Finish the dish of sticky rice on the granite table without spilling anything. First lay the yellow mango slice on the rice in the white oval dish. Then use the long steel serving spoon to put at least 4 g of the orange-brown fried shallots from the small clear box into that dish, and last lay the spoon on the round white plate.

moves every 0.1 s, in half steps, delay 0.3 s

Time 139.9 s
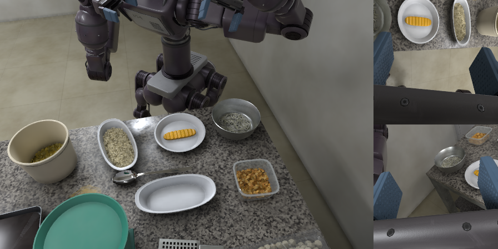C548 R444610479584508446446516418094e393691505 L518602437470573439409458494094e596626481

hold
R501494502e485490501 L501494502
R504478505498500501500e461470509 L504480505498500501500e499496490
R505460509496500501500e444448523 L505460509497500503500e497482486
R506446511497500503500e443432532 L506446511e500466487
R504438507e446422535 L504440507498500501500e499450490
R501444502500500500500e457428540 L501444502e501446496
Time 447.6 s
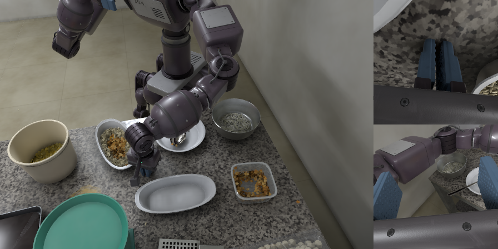C548 R444600479584507446446516417094e359667519 L462700372500600500405500531007e526641429

L500470500
L500458500
L502448499
L502446499
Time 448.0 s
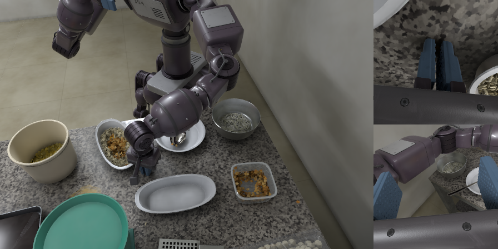C548 R444600479584507446446516417094e359667519 L462697372500600500405500531007e526641429

L500454500
L500470500
hold
hold
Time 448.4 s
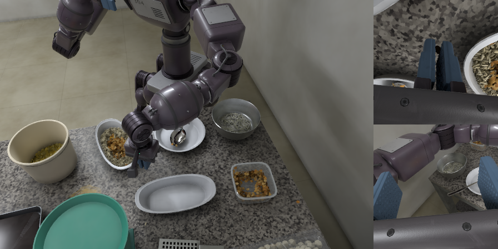C548 R444600479584507446446516417094e359667519 L462687372500600500405500531007e528636428

hold
hold
hold
hold
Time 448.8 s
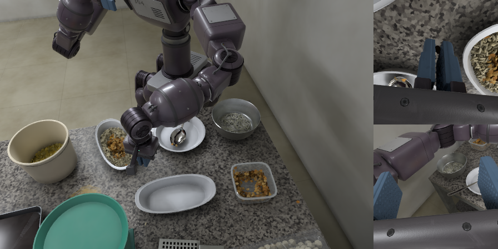C548 R444600479584507446446517417094e359667519 L462685372500600500405500531007e528634428

hold
hold
hold
hold
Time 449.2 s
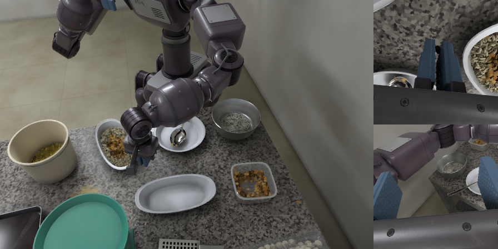C548 R444600479584507446446516417094e359667519 L462685372500600500405500531007e528634428

hold
hold
hold
hold
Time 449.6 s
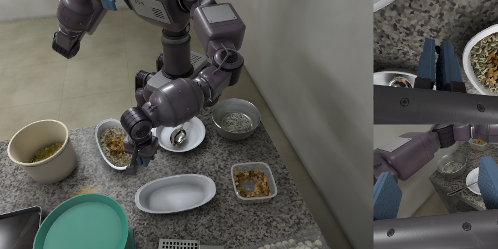C548 R444600479584507446446516417094e359667519 L462685372500600500405500531007e528634428

hold
hold
hold
hold
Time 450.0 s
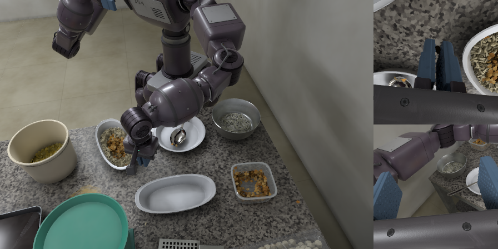C548 R444600479584507446446516417094e359667519 L462685372500600500405500531007e528634428

hold
hold
hold
hold
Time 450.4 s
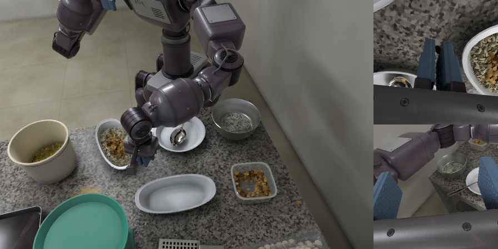C548 R444600479584507446446516417094e359667519 L462685372500600500405500531007e528635428

hold
hold
hold
hold
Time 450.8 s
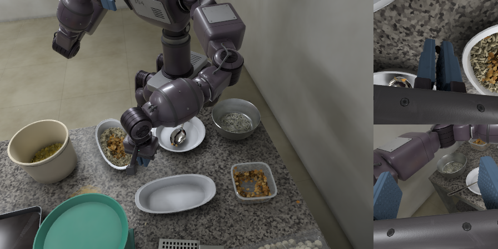C548 R444600479584507446446516417094e359667519 L462685372500600500405500531007e528635428

hold
hold
hold
hold
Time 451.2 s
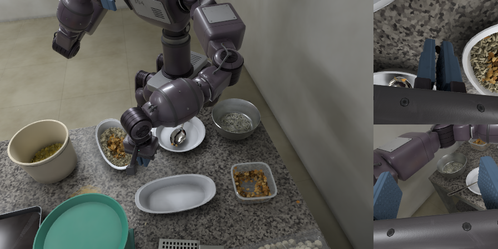C548 R444600479584507446446516417094e359667519 L462685372500600500405500531007e528634428

hold
hold
hold
hold
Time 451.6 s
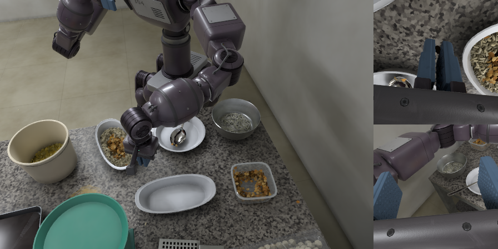C548 R444600479584507446446516417094e359667519 L462685372500600500405500531007e528634428

hold
hold
hold
hold
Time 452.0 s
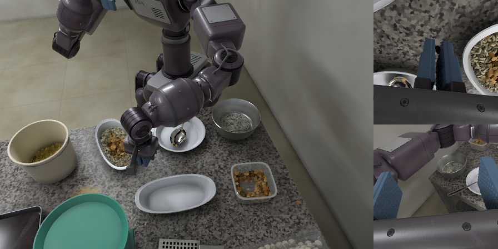C548 R444600479584507446446516417094e359667519 L462685372500600500405500531007e528634428

hold
hold
hold
hold
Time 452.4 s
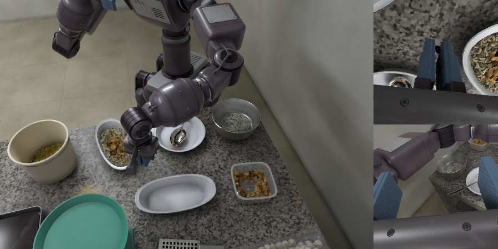C548 R444600479584507446446516417094e359667519 L462685372500600500405500531007e528634428

hold
hold
hold
hold
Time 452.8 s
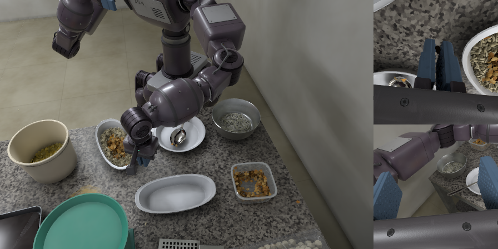C548 R444600479584507446446516417094e359667519 L462685372500600500405500531007e528634428

hold
hold
hold
hold
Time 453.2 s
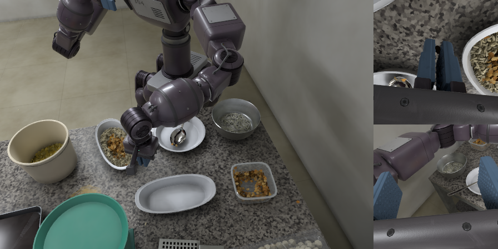C548 R444600479584507446446516417094e359667519 L462685372500600500405500531007e528634428

hold
hold
hold
hold
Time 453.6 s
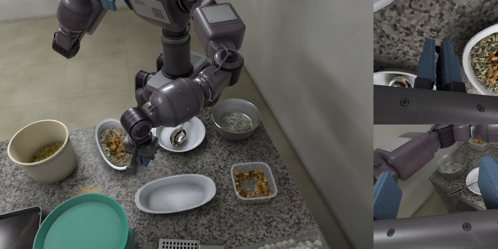C548 R444600479584507446446516417094e359667519 L462685372500600500405500531007e528634428

hold
hold
hold
hold
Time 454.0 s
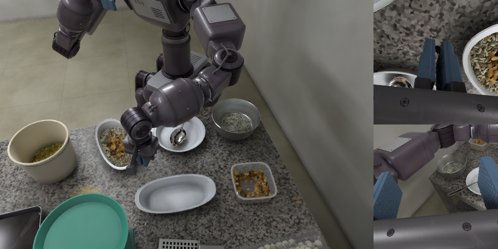C548 R444600479584507446446516417094e359667519 L462685372500600500405500531007e528634428

hold
hold
hold
hold
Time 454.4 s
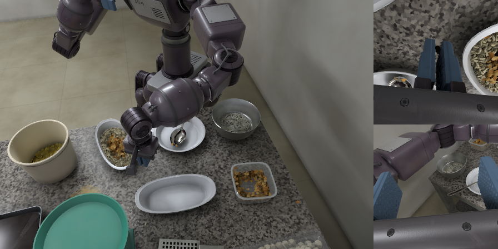C548 R444600479584507446446516417094e359667519 L462685372500600500405500531007e528634428

hold
hold
hold
hold
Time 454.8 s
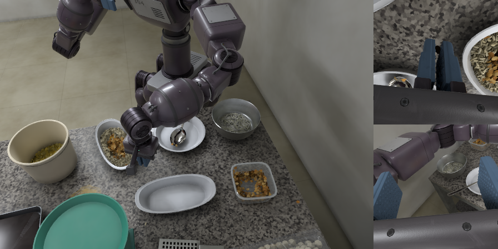C548 R444600479584507446446516417094e359667519 L462685372500600500405500531007e528634428

hold
hold
hold
hold
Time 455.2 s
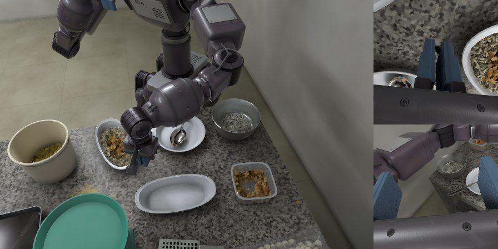C548 R444600479584507446446516417094e359667519 L462685372500600500405500531007e528634428

hold
hold
hold
hold
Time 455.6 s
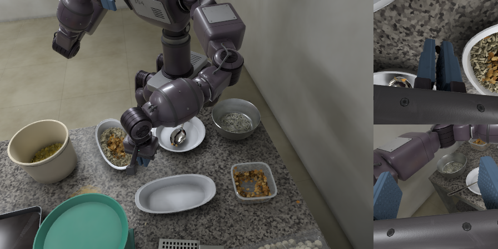C548 R444600479584507446446516417094e359667519 L462685372500600500405500531007e528634428

hold
hold
hold
hold
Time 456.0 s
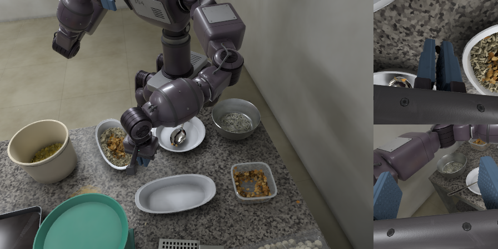C548 R444600479584507446446516417094e359667519 L462685372500600500405500531007e528634428

hold
hold
hold
hold
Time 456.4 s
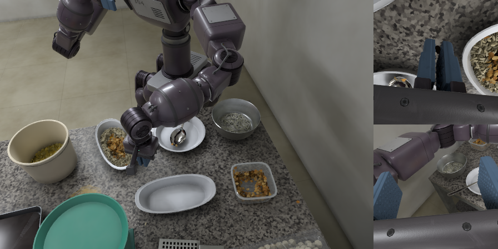C548 R444600479584507446446516417094e359667519 L462685372500600500405500531007e528634428

L509486497498498501500
L523474494496494501500
L549466490492490501500
L573470486489486499500
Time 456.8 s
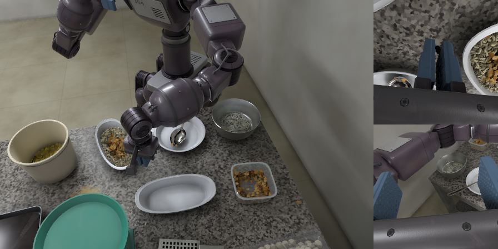C548 R444600479584507446446516417094e359667519 L462685372500600500405500530007e528634428

L593482481487484500500
L603494480488484502500
L609500480488484502500
L609498480486484503500
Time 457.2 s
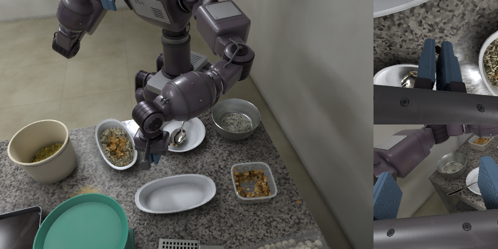C548 R444600479584507446446516417094e359667519 L474678370500600494403501523007e536630429

L609500480485484501500
L609500480487484500500
L609502480487484500500
L609500480487484500500e550462534
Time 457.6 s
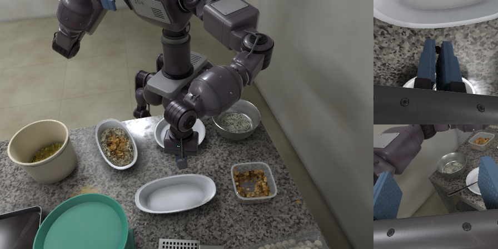C548 R444600479584507446446516417094e359667519 L495678366500599484401502512007e552625435

L609500480487484500500e543460532
L609500480487486500500
L605504481488486502500
L597510482488486502500
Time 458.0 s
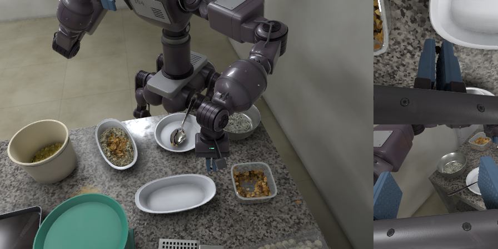C548 R444600479584507446446516417094e359667519 L517678362502597475400502500007e563619442

L580524486490486501500
L560538490491490499500
L538550493494492500500
L524554496
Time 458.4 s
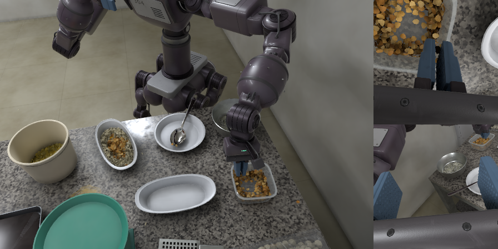C548 R444600479584507446446516417094e359667519 L538679358504594467400500490007e570612448

L514548497497496499500
L510536499497498499500
L506520498
L503508501500500500511
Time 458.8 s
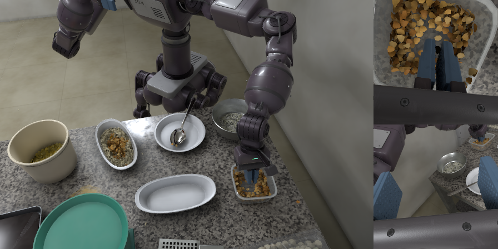C548 R444600479584507446446516417094e359667519 L546689357505593464401500485007e571615449

L500500500
hold
hold
hold
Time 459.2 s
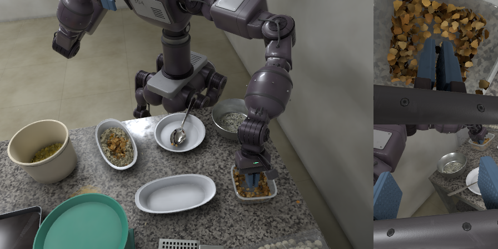C548 R444600479584507446446516417094e359667519 L547693356506593464401500485007e571618448

hold
L500496500
L501484502
L499468504
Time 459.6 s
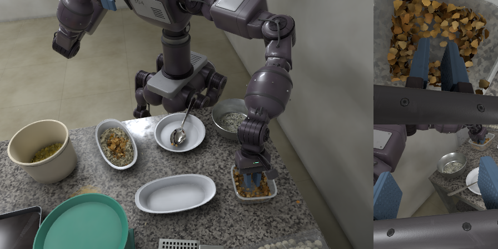C548 R444600479584507446446516417094e359667519 L547693356506593464401500485018e571618448

L504446505500498500500
L513434502500496500500
L544444487500492500500
L571468474500488500500
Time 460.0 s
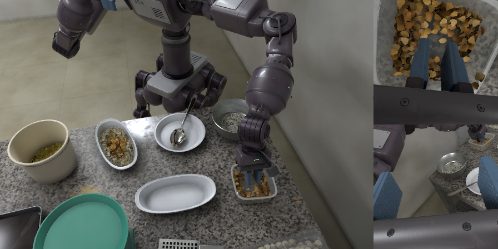C548 R444600479584507446446516417094e359667519 L547688357506593464401500485018e572615449

L593490462500484500500
L596498459500482500500
L596502459500482500500
L591504458500482500500
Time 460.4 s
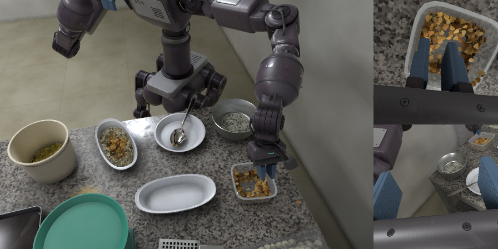C548 R444600479584507446446517417094e359667519 L557679354508593464402500478018e573611451

L578520463499486498500
L557536470499490498500
L534550482499494498500
L515552489
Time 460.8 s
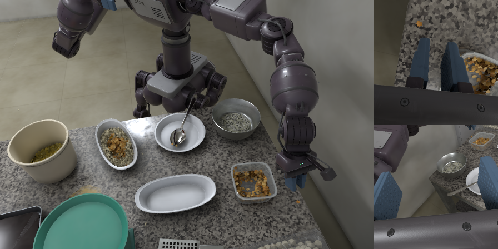C548 R444600479584507446446516417094e359667519 L576679345512593465406499466018e569618447

L504546492
L500536494
L501522497
hold
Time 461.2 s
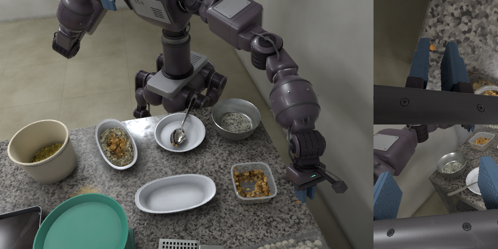C548 R444600479584507446446516417094e359667519 L582689342514593466407500463018e562629442

hold
hold
hold
hold
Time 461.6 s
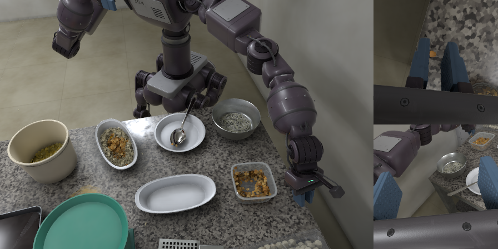C548 R444600479584507446446516417094e359667519 L583692341514593466407500463018e558633440

hold
hold
hold
hold
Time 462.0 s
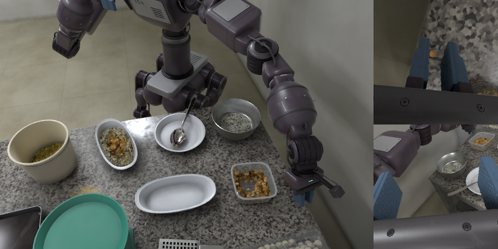C548 R444600479584507446446516417094e359667519 L583692341514593466407500463018e559633440

L500504500
L500508500
L500512500
L500512500
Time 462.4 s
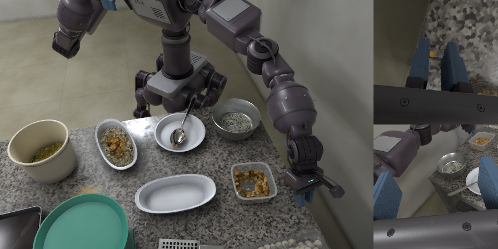C548 R444600479584507446446516417094e359667519 L583692341514593466407500463018e559633440

L500512500
L500512500
L500512500
L500510500
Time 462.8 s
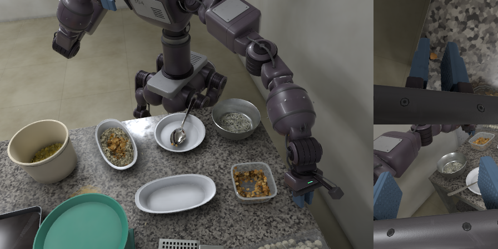C548 R444600479584507446446516417094e359667519 L583695341514593465407500463018e558634440

L500508500
L500506500
L500506500
L500506500
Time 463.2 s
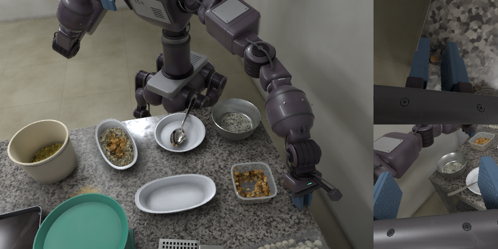C548 R444600479584507446446516417094e359667519 L583697341514593466407500463018e557636439

L500506500
L500506500
L500500500
hold
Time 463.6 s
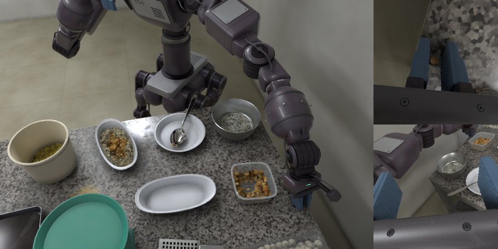C548 R444600479584507446446516417094e359667519 L583698341514593465407500463018e556636439

hold
hold
hold
hold
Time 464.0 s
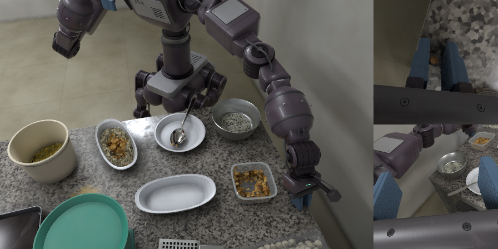C548 R444600479584507446446517417094e359667519 L583698341514593466407500463018e556636439

L500500500500500500490
hold
hold
hold
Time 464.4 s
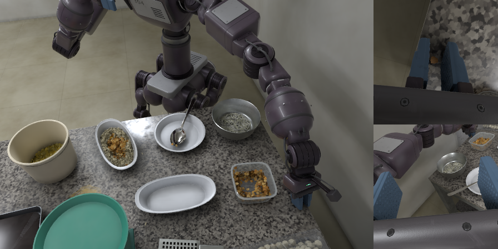C548 R444600479584507446446516417094e359667519 L583698341514593466407500463018e556636439

hold
hold
hold
hold
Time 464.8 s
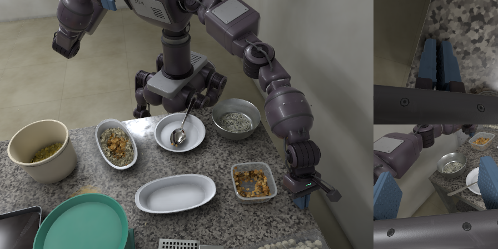C548 R444600479584507446446516417094e359667519 L583698341514593466407500463005e556636439

hold
hold
hold
hold
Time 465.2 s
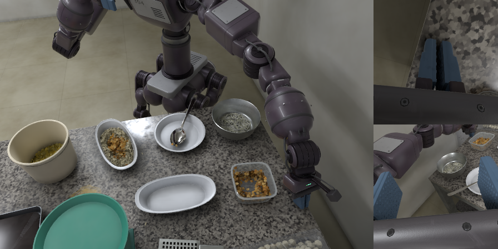C548 R444600479584507446446516417094e359667519 L583698341514593466407500463005e556636439

hold
hold
hold
L500494500
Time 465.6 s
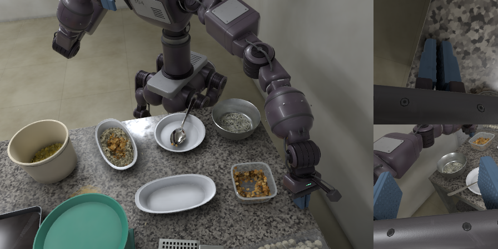C548 R444600479584507446446516417094e359667519 L583698341514593466407500463005e556636439

L500486500
L499474503
L498466505
L499452509
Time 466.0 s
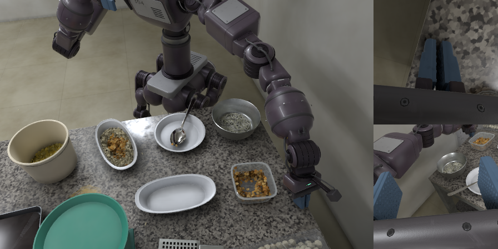C548 R444600479584507446446516417094e359667519 L583697341514593466407500463005e556636439

L497446510
L497448510
L496462508
L499480504
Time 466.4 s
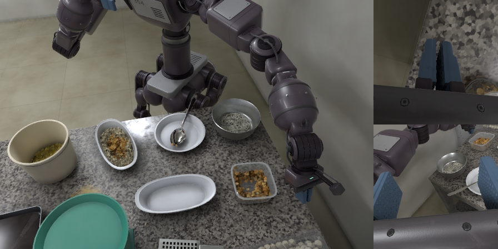C548 R444600479584507446446516417094e359667519 L582689342514593466407500463005e561631442

hold
L500498500
hold
hold
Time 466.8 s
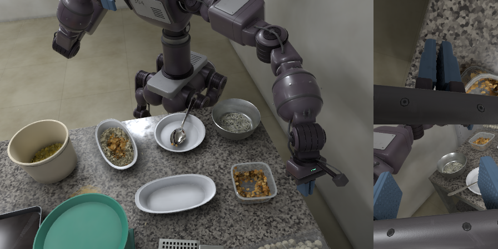C548 R444600479584507446446517417094e359667519 L582682344514593466407500463005e566624444

hold
hold
hold
hold
